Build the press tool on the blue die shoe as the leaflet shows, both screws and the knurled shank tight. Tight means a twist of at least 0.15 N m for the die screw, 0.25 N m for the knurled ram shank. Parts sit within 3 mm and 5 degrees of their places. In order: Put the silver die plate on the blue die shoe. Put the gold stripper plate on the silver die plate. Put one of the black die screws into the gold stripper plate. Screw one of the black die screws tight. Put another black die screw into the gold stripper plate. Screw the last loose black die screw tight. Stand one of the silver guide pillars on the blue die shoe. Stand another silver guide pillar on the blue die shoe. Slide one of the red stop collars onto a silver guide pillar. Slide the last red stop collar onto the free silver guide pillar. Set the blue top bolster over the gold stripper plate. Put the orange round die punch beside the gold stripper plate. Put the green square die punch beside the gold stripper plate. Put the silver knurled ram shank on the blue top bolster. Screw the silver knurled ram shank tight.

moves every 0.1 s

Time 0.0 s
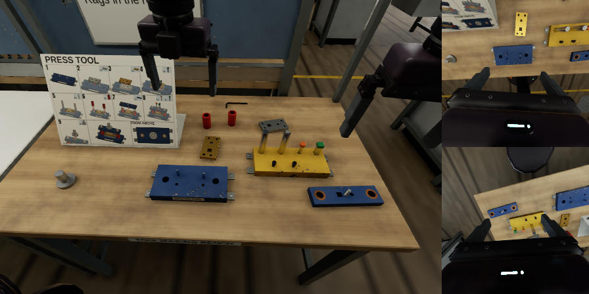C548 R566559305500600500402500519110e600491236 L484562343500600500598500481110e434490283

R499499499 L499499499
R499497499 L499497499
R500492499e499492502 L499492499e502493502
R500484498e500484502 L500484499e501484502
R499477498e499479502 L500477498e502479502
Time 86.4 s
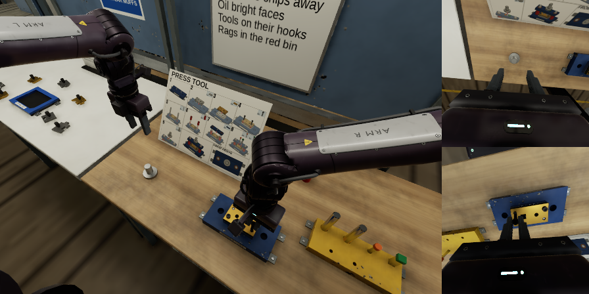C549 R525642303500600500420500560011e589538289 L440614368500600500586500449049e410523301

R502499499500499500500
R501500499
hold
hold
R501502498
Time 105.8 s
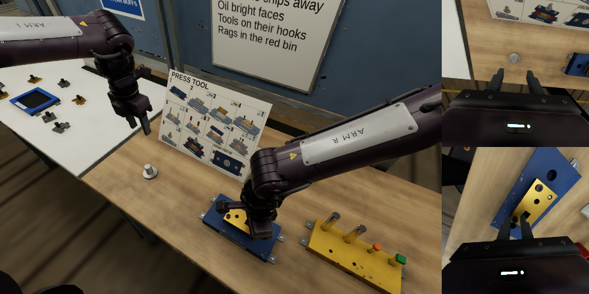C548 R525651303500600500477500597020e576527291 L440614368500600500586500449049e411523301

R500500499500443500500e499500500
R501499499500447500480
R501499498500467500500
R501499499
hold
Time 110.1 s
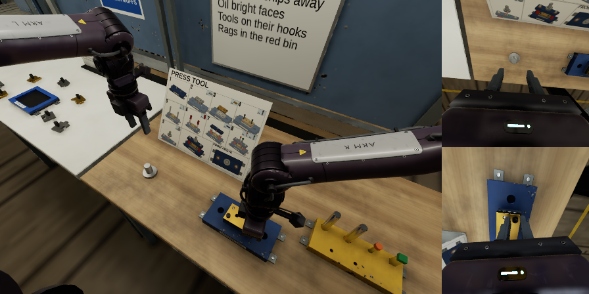C549 R525650303500600500467500406020e589547290 L440613367500600500586500449049e410523301

R501499499500443500500
R501499499501443500500
R501500498500443500500e492484501
R501499499500443500500
R500499499500442500500
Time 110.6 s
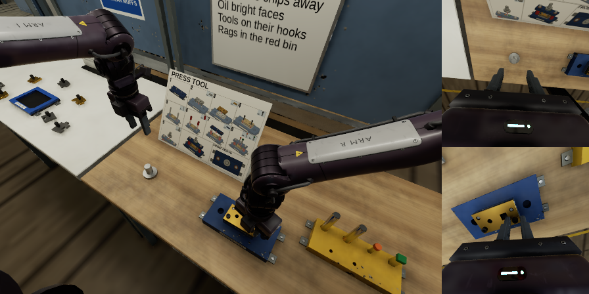C549 R525651303500600500576500435020e585539291 L440614367500600500586500449049e410523301

R500499499500443500500e488484501
R501499499501443500500
R501499499501443500500
R501500499500443500500e487483499
R501500499500443500500
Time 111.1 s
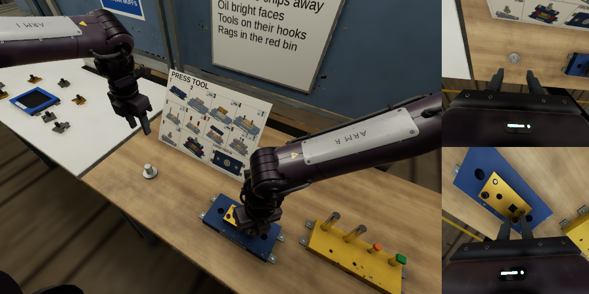C548 R525651303500600500593500538020e578530291 L440614368500600500586500449049e410523301

R501499499500443500500e494494500
R501499498500443500500e499499500
R501499498500443500500e499500500
R501499499500443500500e500500500
R500499499500443500500e498498500
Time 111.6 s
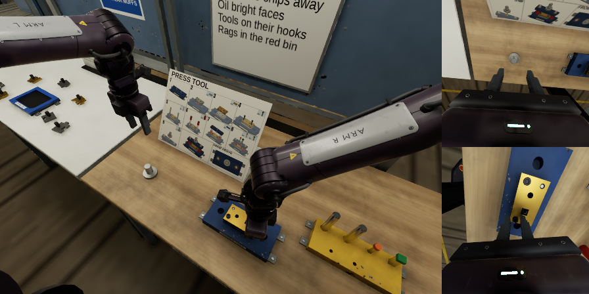C549 R525651303500600500520500598020e576527291 L440614368500600500586500449049e410523301

R500500499500443500500e500502501
R500500499500442500500e502504501
R501500499500446500480e501502501
R501499499500467500500
R501499498500489500500
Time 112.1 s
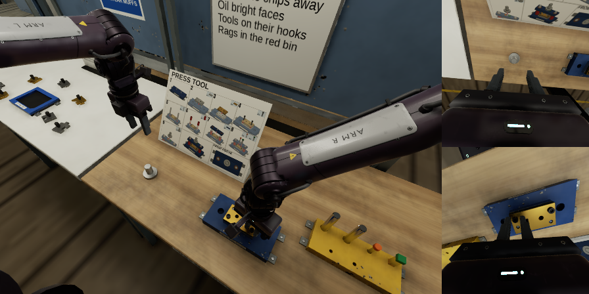C549 R525651303500600500425500567013e576528291 L440614368500600500586500449049e410523301

hold
hold
hold
R500500499500524500500
R500500499500548500500
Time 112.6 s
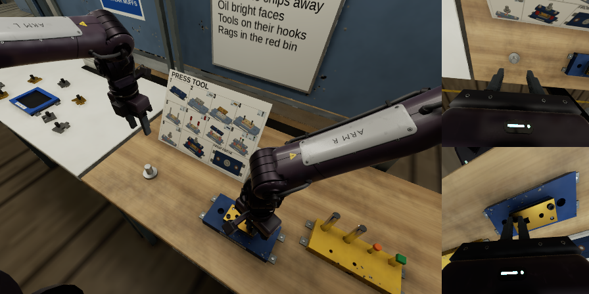C549 R525651303501600500443500582010e577529291 L440614367500600500586500449049e410524301

R500500499500557501500
R500500499500558501500
R500500499500557501500
R500500499500557500500
R500500499500557500500e509515500
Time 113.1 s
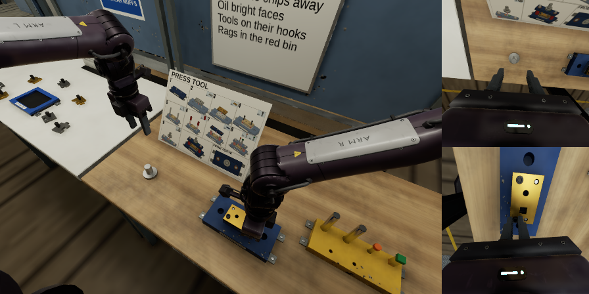C549 R525651303500600500547500588010e584539291 L440614368500600500586500449049e410524301

R500500499501557500500
R500500499501557500500
R501500499500557501500
R501500499500557501500e507516498
R501501499500557500500
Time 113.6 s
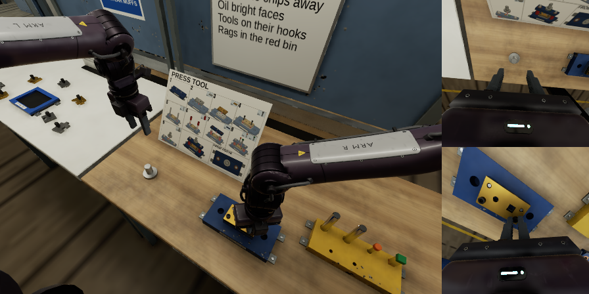C548 R525651303500600500600500500010e589547290 L440614368500600500586500449049e410523301

R501502499500557500500
R501503499500557500500e504515499
R501505499500557500500
R501507499500557500500
R501508499500557500500e503516498
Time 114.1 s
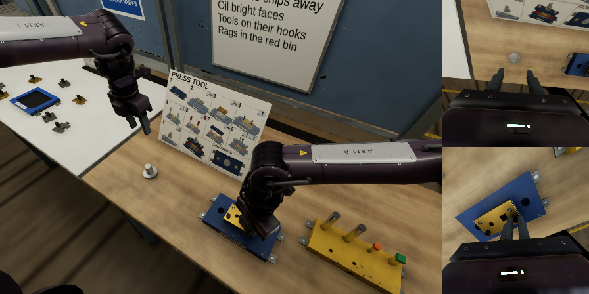C548 R525651303500600500547500412010e592555290 L440614368500600500586500449049e410524302

R501509499500557500500e500506500
R501509499500557500500e500506500
R501509499500557500500e498503501
R502508499500557500500e500504500
R502508498500558501500e501506499
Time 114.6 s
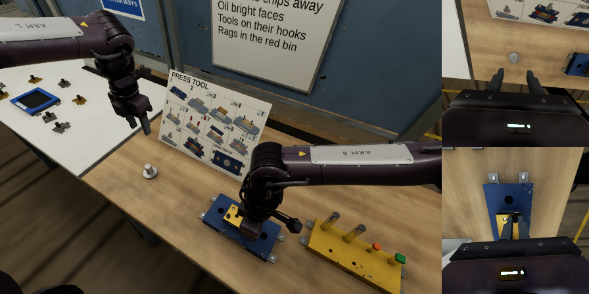C548 R525652303500600501453501412010e592556290 L440614368500600500586500449049e411524302

R502507498500558501500e499503500
R501507498499554500500e500506500
R501507498499534500500e498509500
R501507498500512500500e499505500
hold
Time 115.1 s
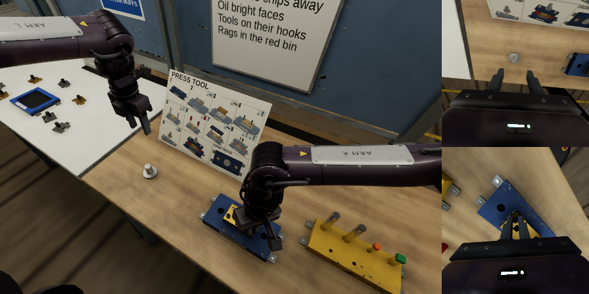C548 R525652303500600501406500467011e592557290 L440614368500600500586500449049e411524302

hold
R501503498
R501500498499500500514
hold
R501499498500499500500
hold
